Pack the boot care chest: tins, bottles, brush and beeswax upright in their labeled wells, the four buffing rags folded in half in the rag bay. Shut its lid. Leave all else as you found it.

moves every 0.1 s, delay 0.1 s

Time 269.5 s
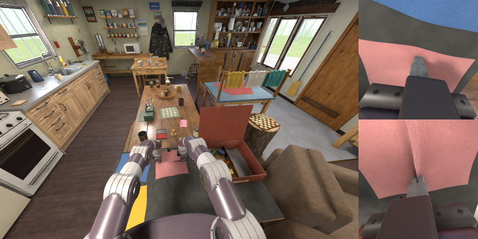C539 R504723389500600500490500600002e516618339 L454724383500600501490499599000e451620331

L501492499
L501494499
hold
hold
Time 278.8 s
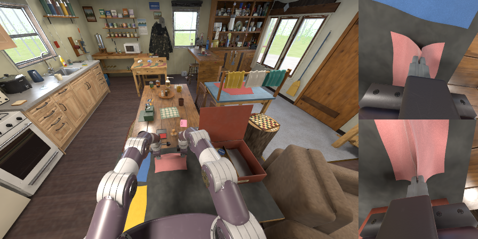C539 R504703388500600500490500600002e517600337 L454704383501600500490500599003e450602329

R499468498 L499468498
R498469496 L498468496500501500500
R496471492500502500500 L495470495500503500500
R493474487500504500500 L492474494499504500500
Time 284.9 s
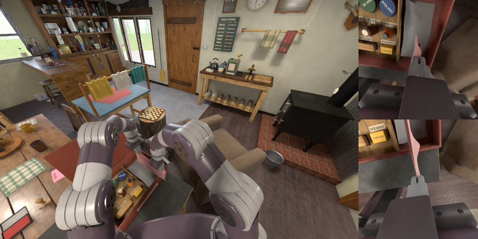C539 R470665341499600500555500584002e504560302 L428665367501600499555500584003e436567312

R502500499
hold
hold
hold
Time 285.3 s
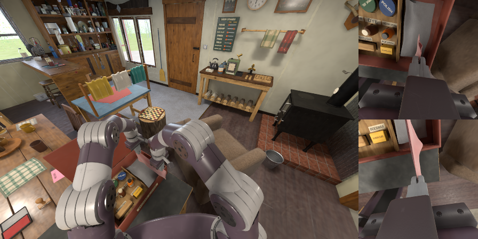C539 R470664341500600500555500584002e504560302 L428665367501600499555500584003e436567312

R501499499500500500500 L501499499500500500500
hold
hold
hold
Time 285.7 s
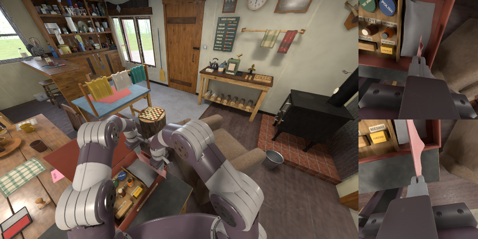C539 R470664341499600500555500584002e504560302 L428665367501600499555500584003e436567312

hold
hold
hold
hold
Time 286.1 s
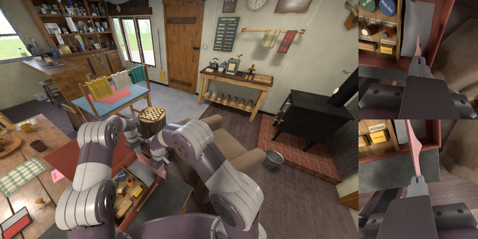C539 R470664341499600500555500584002e504560302 L428665367501600499555500584003e436567312

hold
hold
hold
hold
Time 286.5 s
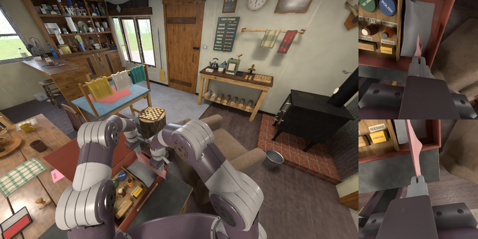C539 R470664341499600500555500584002e504560302 L428665367501600499555500584003e436567312

hold
hold
hold
hold
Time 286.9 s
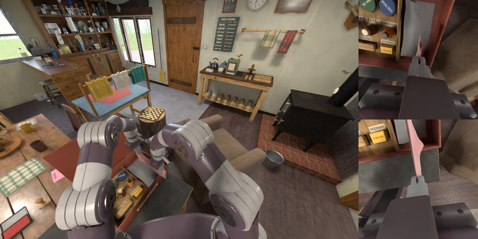C539 R470664341499600500555500584002e504560302 L428665367501600499555500584003e436567312

hold
hold
R499500499 L499499500
R497500500 L496499500501500501500
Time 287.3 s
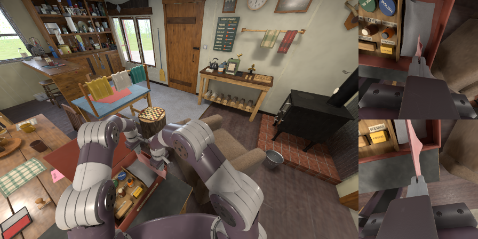C539 R469665341499600500555500584002e503560302 L428665367501600499555500584003e436567312

R493500501 L492500501
R489500501500499500500 L488501501501499502500
R484501502 L483501502501499502500
R480502503500499500500 L480501502502499503500
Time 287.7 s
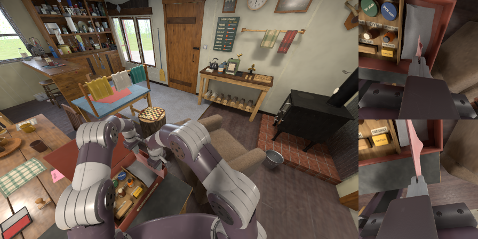C539 R465665342500600500554500584002e500562303 L423666368499600500554500584003e434568312

R479503504 L479501503502499503500
R479502504500499500500 L478501503502499503500
R479502504 L479501503502499503500
R479502503500499501500 L479502502502499503500
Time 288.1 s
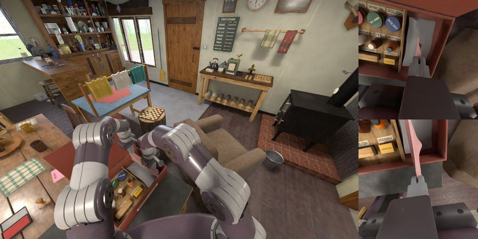C539 R456667344501600500553500585002e495567305 L414667370496600502553500585003e431569313

R479503503500499501500 L480503502502499503500
R480505503 L480505502502499503500
R483511502 L483510501502499503500
R487515500501499500500 L487515499
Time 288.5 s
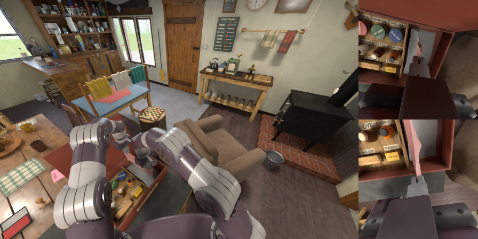C539 R447670345500600500552500585002e490573307 L405670371492600505552500586003e427572314

R492519498 L493518498
R496520497500500501500 L497519497
R499521496 L499521496
R499521496 L499521496
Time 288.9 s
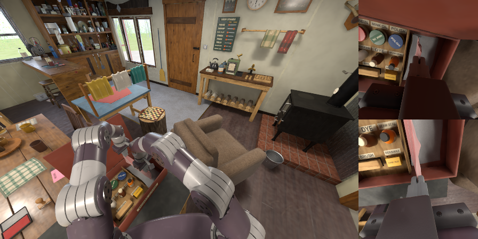C539 R445678345500600500551500586002e486579308 L403678370492600505551500586003e425576316

R499521496 L499521496
R499522497 L499521497
R501521499 L501521499
R503521501 L503520502
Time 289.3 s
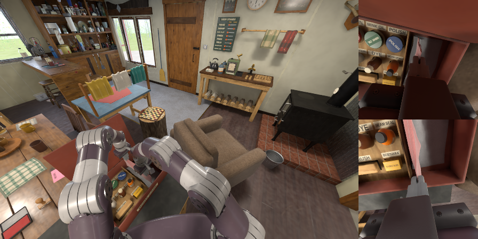C539 R444688344500600500551500586002e484585309 L402688369492600505551500586003e424582319

R506519506 L505519505
R508517509 L507517509
R509516511 L509515511
R509515512 L510514512
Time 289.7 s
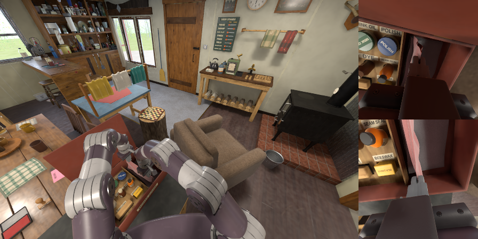C539 R446696348500600499551501586002e484591313 L405696373492600505551500586003e425589322

R509515512 L509515512
R509515512 L509515512
R509516512 L509516512
R509516511 L509516511
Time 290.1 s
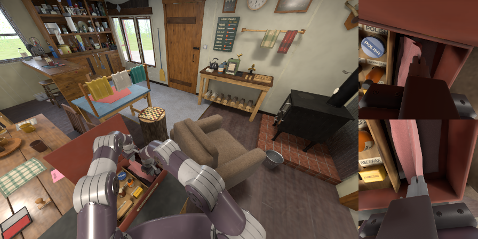C539 R450703353500600499551501586002e485597317 L408703378491600505551500586003e427598326

R509517510 L508517510
R507517509 L508517510
R507518509 L508517509
R507517509 L507517509
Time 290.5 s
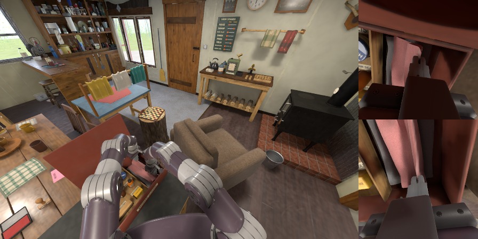C539 R453711357500600499551501586002e486605320 L411711382491600505551500586003e428607328

R506514508 L506514508
R505511506 L505511505
R504507504 L504507503
R503504502 L503504502
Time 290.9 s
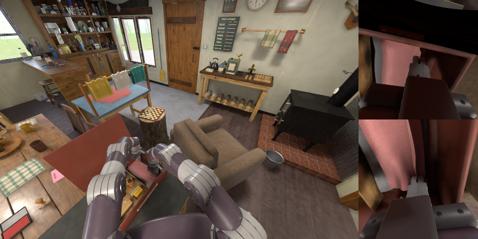C539 R455716360500600499551501586002e487610322 L413716385491600505551500586003e430615329

hold
hold
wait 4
L502498499
hold
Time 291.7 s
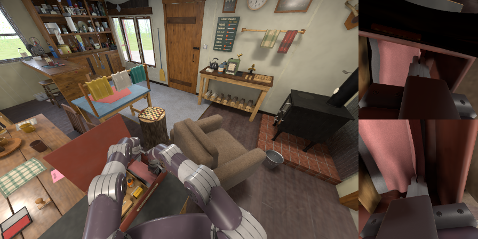C539 R455717361500600500551500586002e487611322 L413717386491600505551500586003e430615330

hold
hold
R501499499500500500520 L501499499500500500519
hold
hold
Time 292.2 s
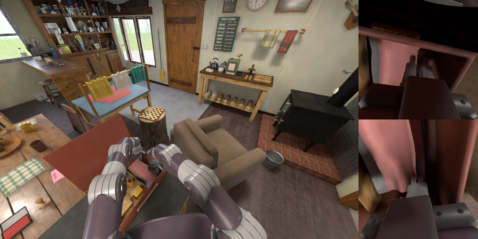C539 R455717361500600500551500586023e487611322 L414717386492600505551500586022e430615330

hold
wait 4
R502496499 L500495499
R502491500 L500491500
R503484500501500500500 L501483501
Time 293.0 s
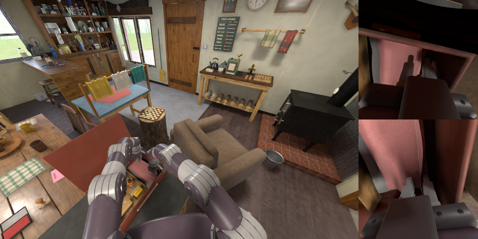C539 R455715361500600500551500586022e487609322 L413715386492600505551500586022e430614330

R504477500 L502476501
R503467499 L501467500
R501460499 L501460499499500499500
R500458498 L501457498498500498500
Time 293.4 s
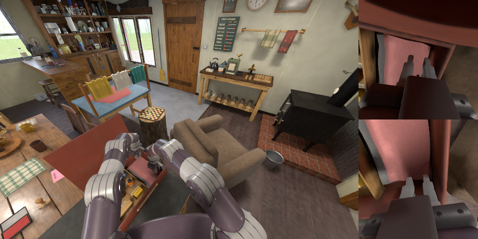C539 R456703361500600501551500586022e489598320 L413703386492600505551500586022e430604328

R501459497 L501459495498500497500
R502464495500498500500 L500465490499498497500
R504471493500494500500 L499471484499494498500
R505480494499490500500 L498479479499490498500
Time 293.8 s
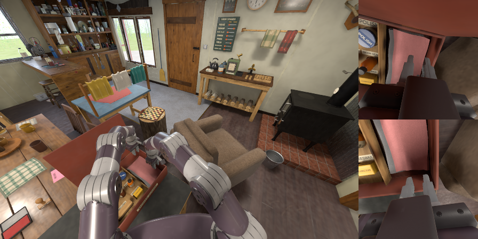C539 R456688359499600501548499588022e491586317 L413688383495600503548499588022e429591325

R507488497499487499500 L497486476499487499500
R507492497500486499500 L497492474499486499500
R506493497500486500500 L498493473499485499500
R506493496500486500500 L499493472499485499500
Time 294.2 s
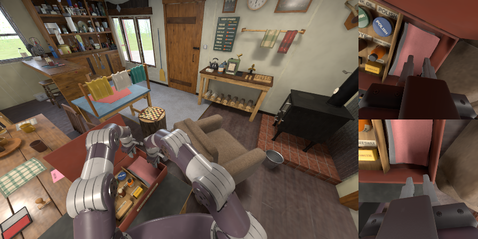C539 R458684358500600500530500595022e493582316 L411684373497600502530499595022e428582320

R506493495500486500500 L500493471499486499500
R505493495500485500500 L501493471499486499500
R504493496500485500500 L501493471499485499500
R503494496500486500500 L502494471499485499500
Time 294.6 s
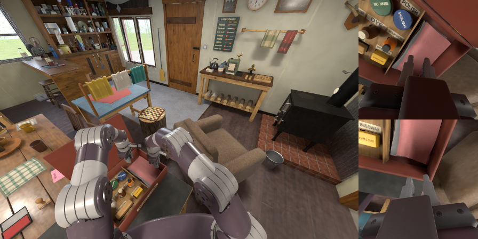C539 R460681357500600500509500600022e494579315 L411681361498600501509499600022e427574314

R503494496500486500500 L502494472499486499500
R502494496500488500500 L502494476499488499500
R502496496500491500500 L502495481500491499500
R502497497500494500500 L502496487500494500500
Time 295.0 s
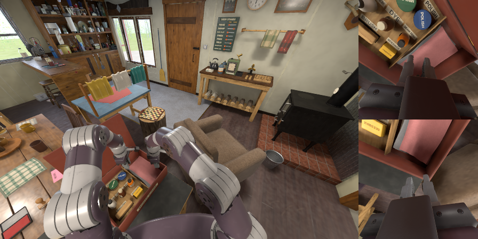C539 R461679356500600500491500600022e495577314 L412679351500600501491499600022e427568308

R501498499500496500500 L502498492499496500500
L502499496
hold
R501499499
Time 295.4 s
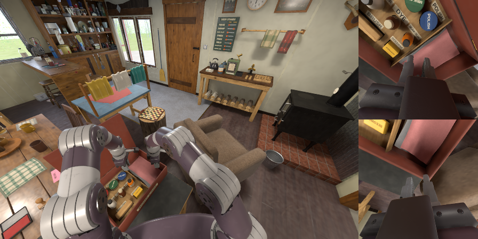C539 R461679355500600500488500599022e495577314 L412679349500600500488500599022e427567307

hold
hold
hold
R502499499
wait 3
B499501502
B498504510
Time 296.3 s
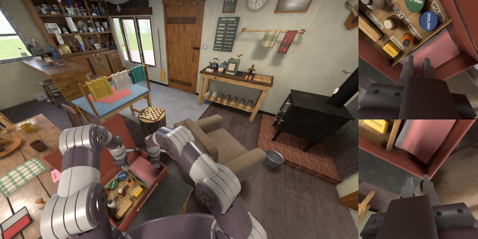C539 R461679355500600500488500599022e495577314 L412679349500600500488500599022e426567307

B495508521
B492513532
B489517542
B486521551
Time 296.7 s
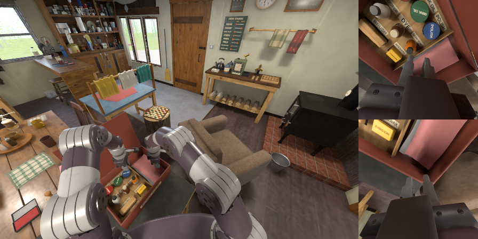C539 R460679355500600500488500599022e492577312 L411679349499600499488501599022e424567305

B484524560
B482527567
B481529573
B479531578
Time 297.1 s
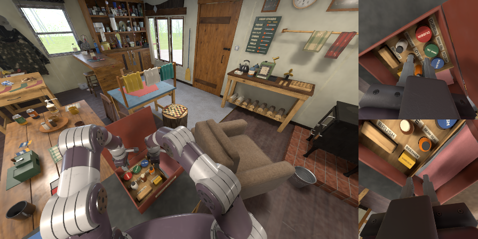C539 R461679355500600500488500599022e491577312 L412679349500600500488500599022e423567304

B478532581
B477532582
B478532581
B478531579
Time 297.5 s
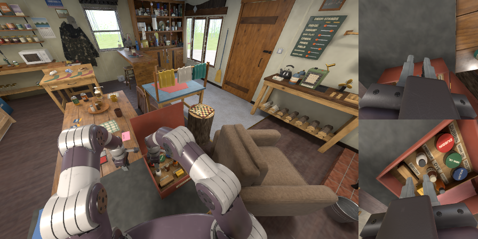C539 R461679355500600500488500599022e492577312 L412679349500600500488500599022e424567304

B479530576
B481528571
B483526565
B485523557
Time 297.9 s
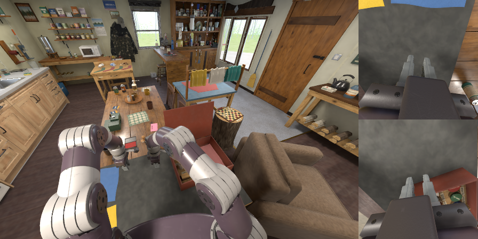C539 R461679355500600500488500599022e493577313 L412679349500600500488500599022e425567305

B487519549
B490515539
B493511529
R503499500500500501500 B496507518
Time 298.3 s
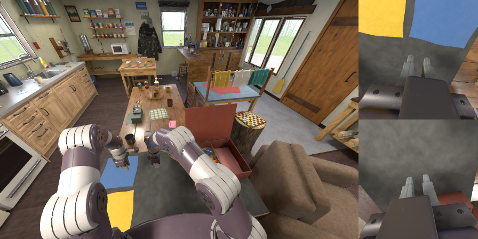C539 R461679356500600500488500599022e495577314 L413679350500600500488500599022e427567307

B499504507
B503509500
B509521499
B516535500
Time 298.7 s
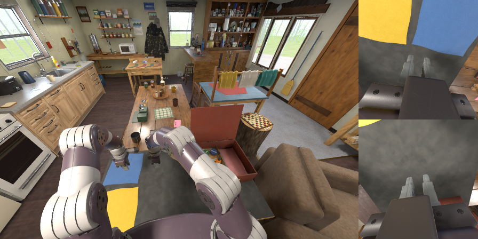C539 R460679356499600500488500599022e491577315 L411679350499600500488500599022e423568309

B521546500
B523552500
B524554500
B523551500
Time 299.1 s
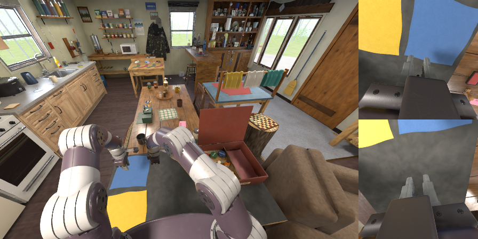C539 R461679355500600500488500599022e493577315 L412679349500600499488501599022e424568308

B520543500
B514532500
B508518500
hold
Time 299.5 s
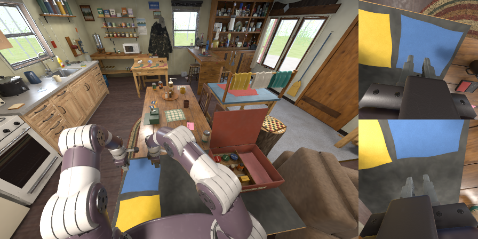C539 R462679355500600500488500599022e497576313 L413679349500600499488501599022e429567307

hold
hold
hold
hold
